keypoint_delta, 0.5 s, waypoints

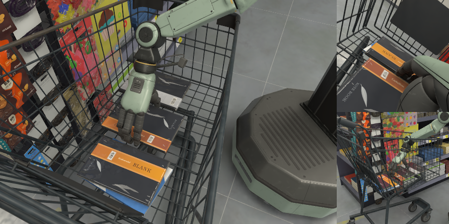R -69 691 520, 6 100 -1, -42 1 -91, 115, tips 19 -20 143, 27 132 146, 6 133 145, -16 132 143. Camera 1227, 0 78 63, 100 0 0

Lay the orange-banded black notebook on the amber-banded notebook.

R477456428496504497498497496t497509502i500488504m500498500r501495501
